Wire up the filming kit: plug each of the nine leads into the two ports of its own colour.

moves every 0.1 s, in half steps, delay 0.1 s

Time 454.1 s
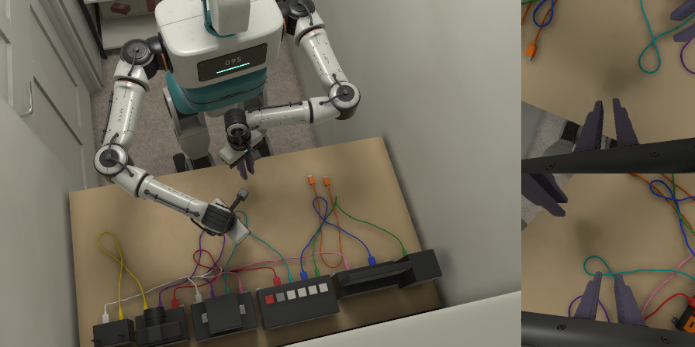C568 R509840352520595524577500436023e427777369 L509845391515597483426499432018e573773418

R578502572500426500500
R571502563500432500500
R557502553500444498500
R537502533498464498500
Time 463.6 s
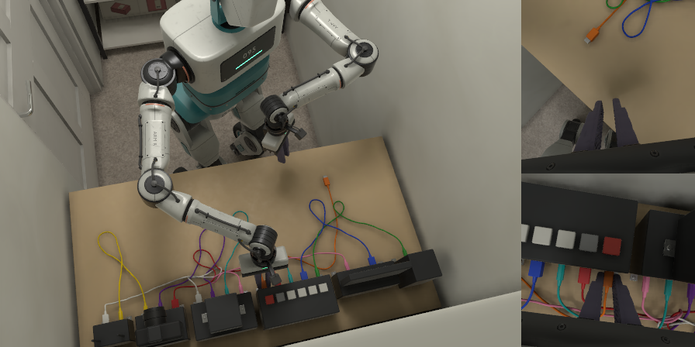C568 R522851304506596473402500478016e450779353 L539844406520597489455499411018e589773453

hold
R504500483
R501500490
R499500496
R500502502
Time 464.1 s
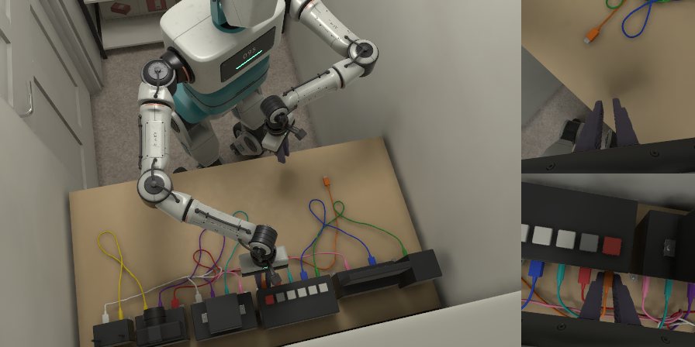C568 R522851304506596471402500478016e449780353 L539845406520597489455499411018e589774453

hold
R498500502
hold
hold
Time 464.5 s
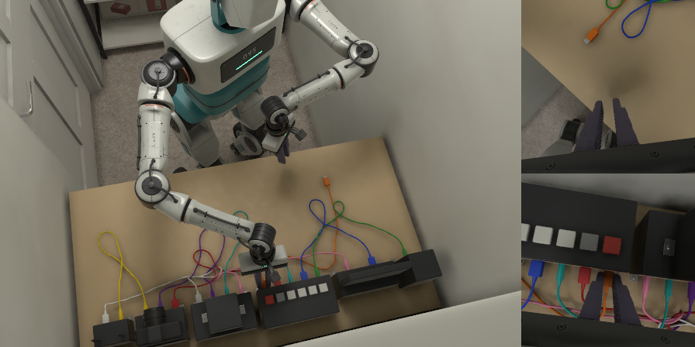C568 R522851304507595470402500478016e448780353 L539845405520597489455499411018e589773453

R500500502500500500510
R498500502500500500509
hold
hold
R500500502
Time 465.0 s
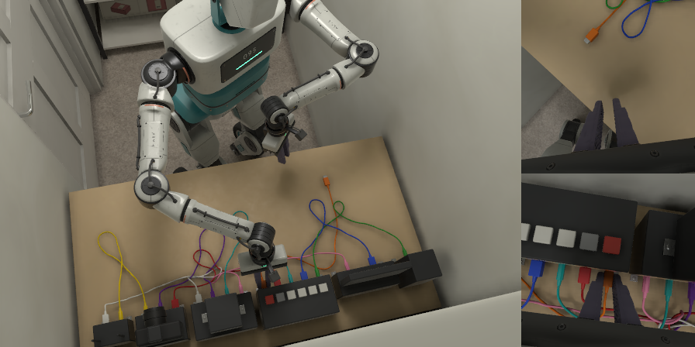C568 R522851304507595470402500478025e447780353 L539845406520597489455499411018e589773453

hold
R500494502 L504498499500502498500
R499484504 L508494499497504494500
R499466508 L524484499492510487500
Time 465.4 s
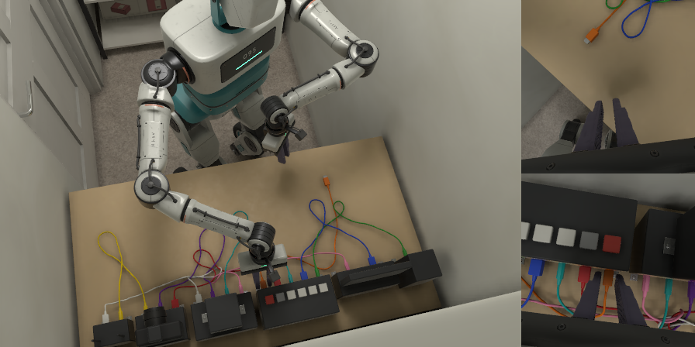C568 R522850305507595470402500478025e447779353 L539844405521597488454499411018e589773453

R500446516500496500500e494472497 L546468496485522476500
R510444529500482500500 L560458494480528468500
R524462541500464502500 L562454494477530467500
R537484552500448502500 L549460491480524472500
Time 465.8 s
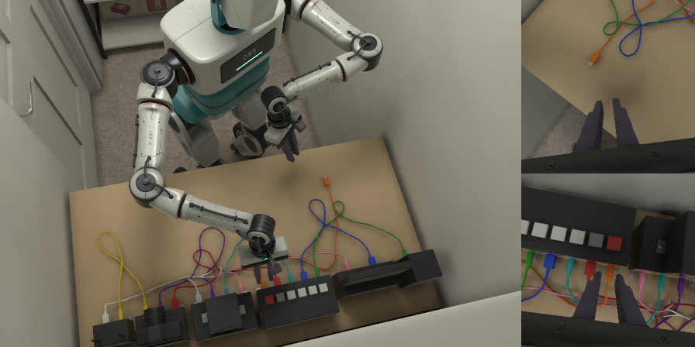C568 R523840310510595470405500469025e445775353 L550837405535589472439499420018e593765458

R549498562500434500500 L530478496488514483500e510472515
R551504568502426500500 L514490498495506491500e505484505
R554504571502422500500 Le498494498
R554506573502422500500
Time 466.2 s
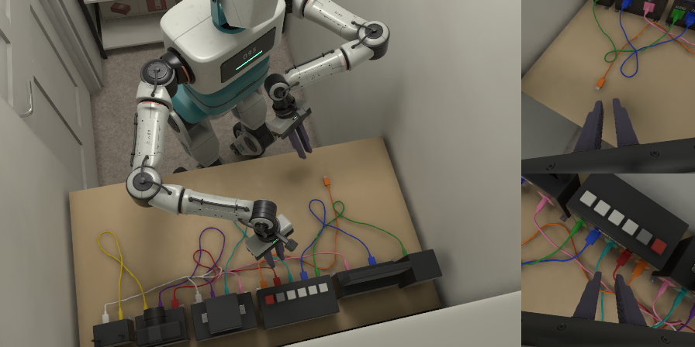C568 R533839323523595479432500426025e445775353 L555832404542582461432500427018e594762460

R552504574500422500500 L500500500500500500500
R550502574500422500500
R550502572500422500500
R548504572500424500500
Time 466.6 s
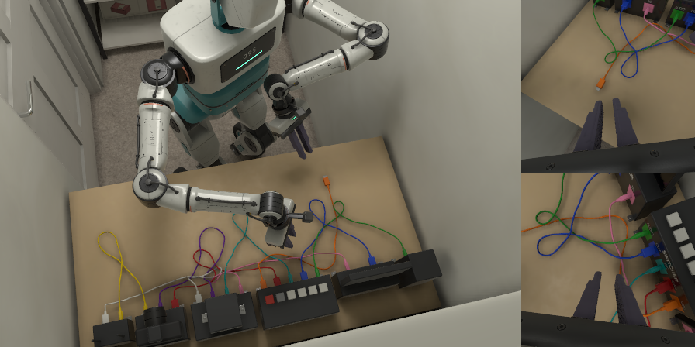C568 R545839340530595496485500401025e451777353 L555832404542582461432500427018e594761460

R548504572500424500500
R548502574500422500500e560504508
R546504575500422500500e564502512
R544504573500422500500e571504517
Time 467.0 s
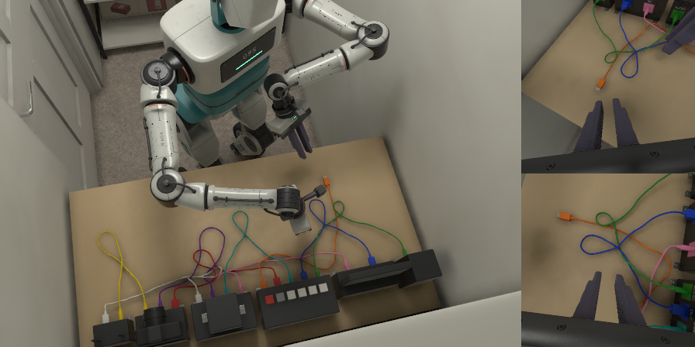C568 R555840356528595513543500409025e464778355 L555832404542582461432500427018e594761460

R544504571500422500500e574506522
R544502571500422498500e578504528
R542502569500422500500e584502537
R543500569500422500500e591498548
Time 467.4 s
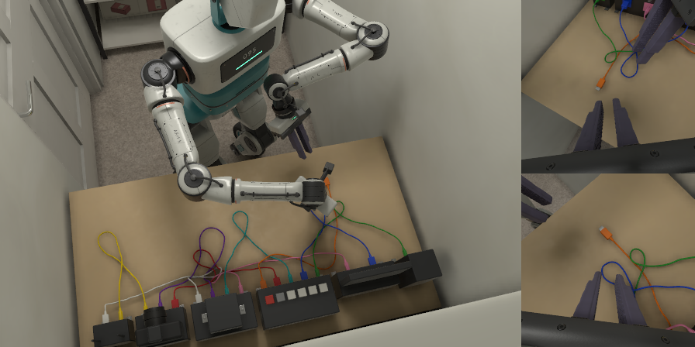C568 R565841372515595527586500449025e482779361 L555833404542582461432500427018e594761460

R543504569500424500500e593494558
R539504563500428498500
R533502554500436498500
R525500539500452498500
